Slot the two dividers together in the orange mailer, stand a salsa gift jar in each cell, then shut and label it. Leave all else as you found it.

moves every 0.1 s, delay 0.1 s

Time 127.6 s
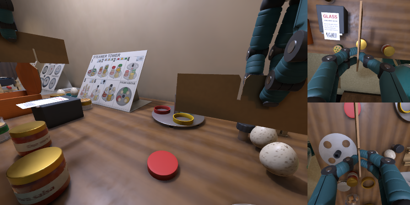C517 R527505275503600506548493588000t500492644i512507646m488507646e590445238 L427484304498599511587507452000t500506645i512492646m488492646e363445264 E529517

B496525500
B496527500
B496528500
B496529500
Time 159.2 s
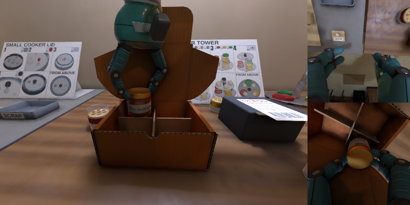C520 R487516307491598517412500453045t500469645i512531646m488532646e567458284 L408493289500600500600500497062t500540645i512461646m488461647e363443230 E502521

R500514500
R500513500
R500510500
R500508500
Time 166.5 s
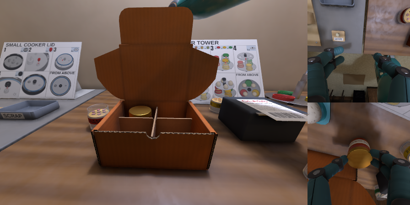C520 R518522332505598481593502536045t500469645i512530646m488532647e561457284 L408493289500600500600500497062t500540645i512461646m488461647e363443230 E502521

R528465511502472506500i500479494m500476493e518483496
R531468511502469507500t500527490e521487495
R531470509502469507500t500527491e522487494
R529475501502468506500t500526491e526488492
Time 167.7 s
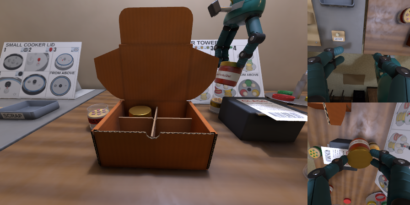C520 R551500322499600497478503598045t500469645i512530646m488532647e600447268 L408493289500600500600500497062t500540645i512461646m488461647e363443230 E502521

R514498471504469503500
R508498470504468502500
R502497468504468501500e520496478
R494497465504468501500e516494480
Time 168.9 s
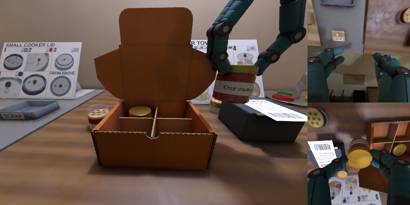C520 R527501296492599512401494491045t500469645i512530646m488532647e603447266 L408493289500600500600500497062t500540645i512461646m488461647e363444230 E502521

R453510519506469498500e462509528
R458509518506473498500e465508523
R466507514505478498500e472506517
R481504508503487499500e484504509
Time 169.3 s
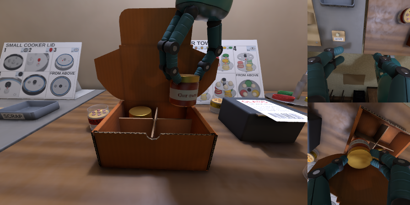C520 R509506303491598516412499452045t500469645i512530646m488532647e588450276 L408494289500600500600500497062t500540645i512461646m488461647e363444230 E502521

R494500503
hold
hold
R501505505501502500500
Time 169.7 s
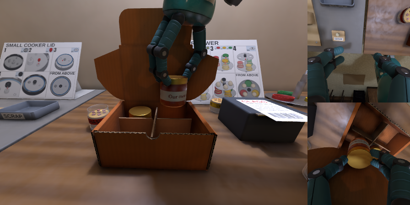C520 R507506304490598517414500448045t500469645i512530646m488532647e586451277 L408493289500600500600500497062t500540645i512461646m488461647e362444230 E502521

R501511509501503500500
R501514506
R500514502
R500515499
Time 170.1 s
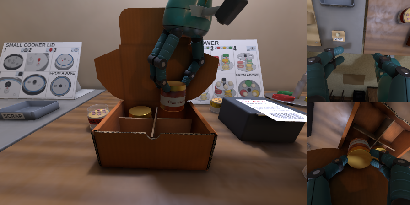C520 R507512306490598518413500451045t500469645i512530646m488532647e586454278 L408493289500600500600500497062t500540645i512461646m488461647e363444230 E502521

R499515499
R495514500
R492512500
R493508500
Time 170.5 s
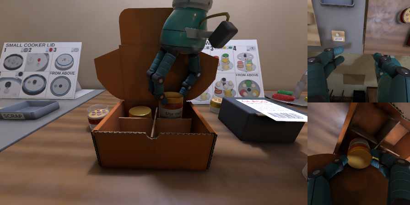C520 R506518306490598518413500451045t500469645i512530646m488532647e584457279 L408493289500600500600500497062t500540645i512461646m488461647e363444230 E502521

R498506500
R505506500
R509507499
R507508499
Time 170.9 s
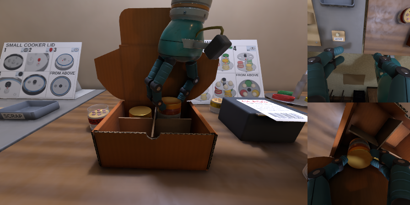C520 R507521306490598518413501451045t500469645i512530646m488532647e585459279 L408493289500600500600500497062t500540645i512461646m488461647e363444230 E502521

R503509500
R500509500t500525492m500477493
R500509500
R500507500
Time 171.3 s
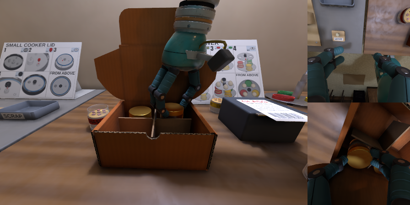C520 R508525306490598518413501451045t500469645i512530646m488532647e586461279 L408493289500600500600500497062t500540645i512461646m488461647e363444230 E502521

R500504500
hold
hold
R500500500t500520495i500485496m500483496 L515501500500496500500
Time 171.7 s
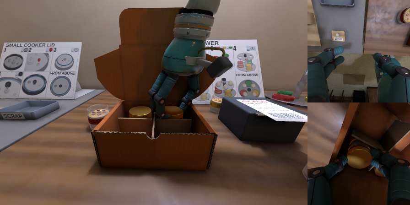C520 R507526306490598518413501451045t500469645i512530646m488532647e586462279 L408493289500600500600500497062t500540645i512461646m488461647e363444230 E502521

R500498500t500507499i500495499m500494499 L532501499501491500500e508496518
R501489500t500499500i500501500m500501500 L546501499501488501500
R503479499t500499500i500502500m500502500e503485497 L554501498501485501500
R513474494499502501500e513482492 L557503498501484500500
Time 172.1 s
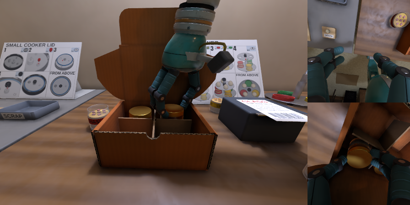C520 R508522306490598518413501451049t500467646i512532646m488534647e586459278 L426494289498600501599501514062t500540645i512461646m488461647e368442242 E502521

R526475489498505501500 L557504498501484499500
R542482490497508501500t500499500m500499500 L557507498501484499500
R554487494496510501500i500501500 L558508498502484500500e536494541
R559491499496512501500 L557510498502484500500e541494539
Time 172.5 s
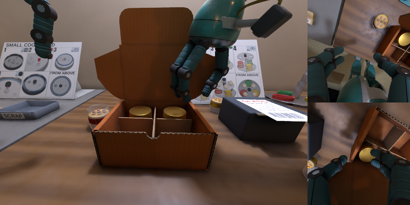C520 R524513302490598515408497461049t500467645i512532646m488534647e601454269 L450497288497600503593501537062t500540645i512461646m488461647e382440261 E502521

R560493504496514501500 L555510498501484499500e543495535
R559494508495515501500 L547509498501486499500
R558496512495516500500 L537508498501489499500
R558496516495518500500 L521504499501494499500
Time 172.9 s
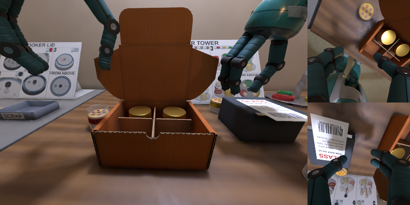C520 R550511305492599511402494482050t500466645i512533646m488533647e616453255 L471501287496600504584501555062t500540645i512461646m488461647e399439273 E502521

R557497517495519500500e515496479
R556499519495519500500e510497485
R556499521495520500500e507499489
R557500521495520500500
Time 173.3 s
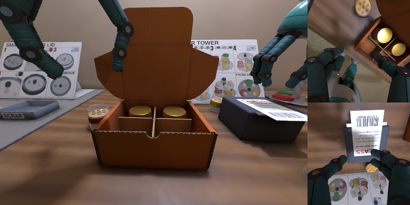C520 R575510313493600505401492511050t500466645i512533646m488533647e621452248 L472501287497600505583500556062t500540645i512461646m488461647e400439274 E502521

R557500522496520499500
R556500523496520499500
R555500523496521498500 L500500500
R555500523496521498500
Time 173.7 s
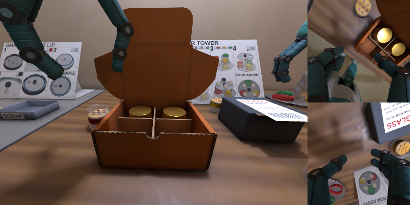C520 R600510323494600500409495541050t500466645i512533646m488533647e620454249 L472501287497600505583500556062t500540645i512461646m488461647e400439274 E502521

R554500523496520498500
R548500520496517498500
R538500516497514498500
R521499509499508498500
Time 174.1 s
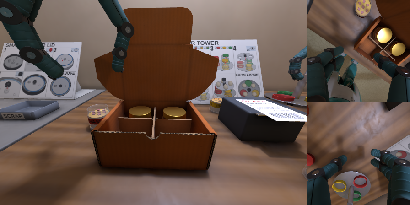C520 R620510331495600495423499564050t500466645i512533646m488533647e613457259 L472501287497600505583500556062t500540645i512461646m488461647e400439274 E502521

R507499504
hold
hold
hold
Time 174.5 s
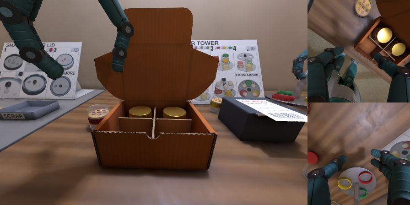C520 R622510332496600495424500565050t500466645i512533646m488533647e612457261 L472501287497600505583500556062t500540645i512461646m488461647e400439274 E502521

hold
hold
B500497499
B500493498
R501501500 B500490498
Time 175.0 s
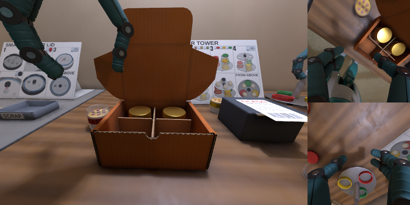C520 R622509332496600496424500565050t500466645i512533646m488533647e612457261 L472501287497600505583500556062t500540645i512461646m488461647e401439274 E502521

B500487497
B500484496
B500481495
B500478494
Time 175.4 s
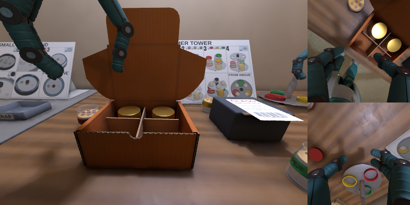C520 R622510332496600496424500565050t500466645i512533646m488533647e612457260 L472501287497600505583500556062t500540645i512461646m488461647e400439274 E502521

B500475493
B500472493
B500470492
B500468492
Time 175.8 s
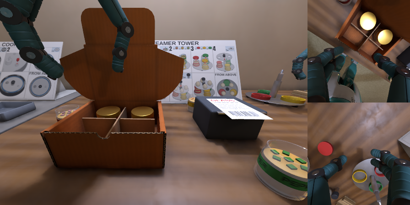C520 R622510332496600496424500565050t500466645i512533646m488533647e612457260 L472501287497600505583500556062t500540645i512461646m488461647e400439274 E502521

B500466491
B500465491
B500463490
B500462490
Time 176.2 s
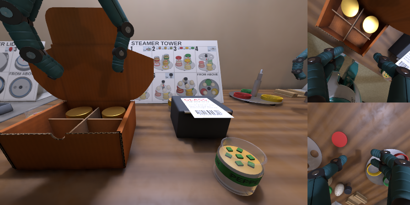C520 R622510332496600496424500565050t500466645i512533646m488533647e612457260 L472501287497600505583500556062t500540645i512461646m488461647e400439274 E502521

B500461490
B500461490
B500461490
B500461490
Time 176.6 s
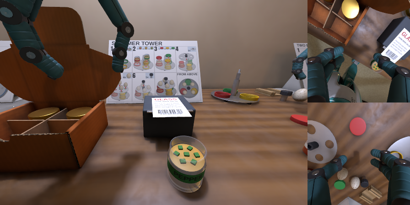C520 R622510332496600496424500565050t500466645i512533646m488533647e612457260 L472501287497600505583500556062t500540645i512461646m488461647e400439274 E502521

B500461490
B500461490
B500462490
B500463490
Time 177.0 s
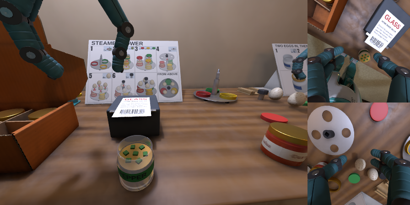C520 R622510332496600496424500565050t500466645i512533646m488533647e612457260 L472501287497600505583500556062t500540645i512461646m488461647e400439274 E502521

B500465491
B500467492
B500469492
B500471492
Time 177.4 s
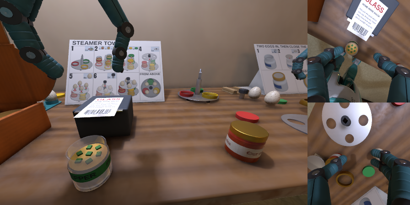C520 R622510332496600496424500565050t500466645i512533646m488533647e612457261 L472501287497600505583500556062t500540645i512461646m488461647e400439274 E502521

B500473493
B500476494
B500479494
B500482495
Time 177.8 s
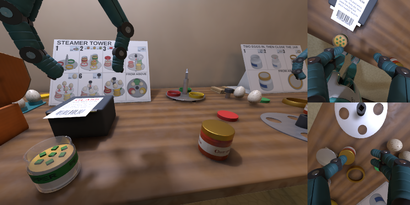C520 R622510332496600496424500565050t500466645i512533646m488533647e612457261 L472501287497600505583500556062t500540645i512461646m488461647e400439274 E502521

B500485496
B500488497
B500491498
B500494499
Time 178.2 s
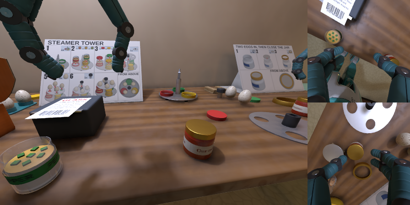C520 R622510332496600496424500565050t500466645i512533646m488533647e612457261 L472501287497600505583500556062t500540645i512461646m488461647e400439274 E502521

hold
hold
hold
R503499502t500494500i500506500m500506500 L511501501500488499500
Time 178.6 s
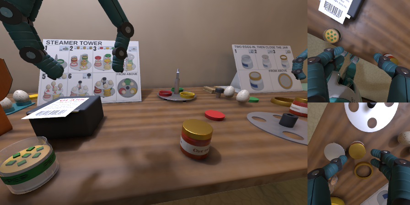C520 R622510332496600496424500565050t500466645i512533646m488533647e612457261 L472501287497600505583500556062t500540645i512461646m488461647e400439274 E502521

R507499503 L524501503499476499500
R506500503 L530502504499471499500
R503501501501500499500 L530502504500470499500
R500500500 L530502503500470499500
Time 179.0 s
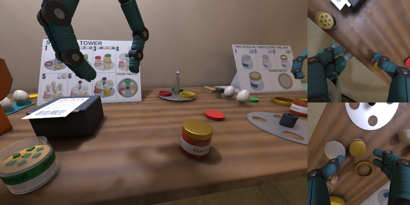C520 R624510333497600496424500565060t500461645i512538646m488539647e610458262 L484502288497600503555500584062t500540645i512461646m488461647e411438279 E502521

Rt500499500 L530503503499469499500
L530504503499469499500
L530505503499469500500e531495504
L530506503500470500500
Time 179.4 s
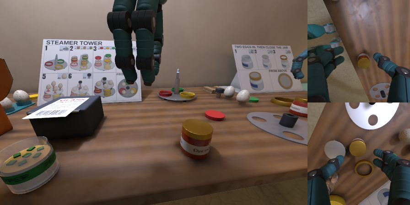C520 R624510333497600496424500565061t500460645i512538646m488539647e611458261 L497504290496600500511501599062t500540645i512461646m488461647e425437282 E502521

L529506503500470500500
L529508504500469500500
L529507504500469500500
L528507503500471500500
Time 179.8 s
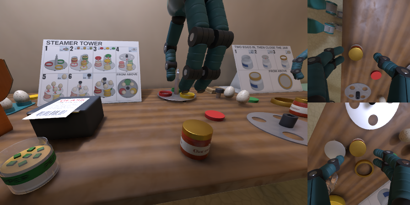C520 R624510332497600496424500565061t500460645i512538646m488539647e611458261 L509507291495600498466500594062t500540645i512461646m488461647e439437283 E502521

L525507503500474500500
L515504502500483500500
L505501500
hold
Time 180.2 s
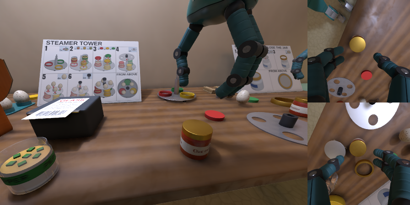C520 R624510333497600496424500565061t500460645i512538646m488539647e611458261 L516509292495600497443500582062t500540645i512461646m488461647e446437282 E502521

hold
R500511499 L500513499
R501522498 L500526497
R501527499 L499532497
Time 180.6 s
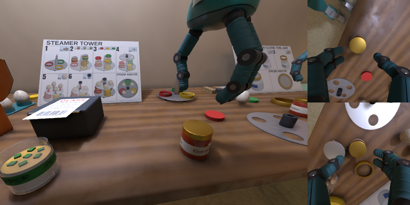C520 R624515332497600496424500565061t500460645i512538646m488539647e612460261 L516514291496600497444500583062t500540645i512461646m488461647e446440283 E502521

R501524499 L499529498
R500521499 L499526499
R500517500 L500521499
R500514500 L500517500
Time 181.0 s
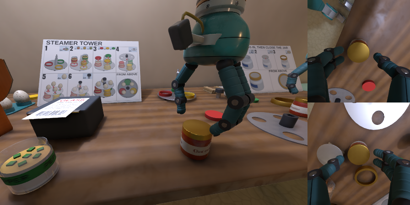C520 R624524332497600496424500565061t500460645i512538646m488539647e613464260 L516525291496600497444500583062t500540645i512461646m488461647e447446285 E502521

R500512500 L500514500
L500508500
R500502500
hold
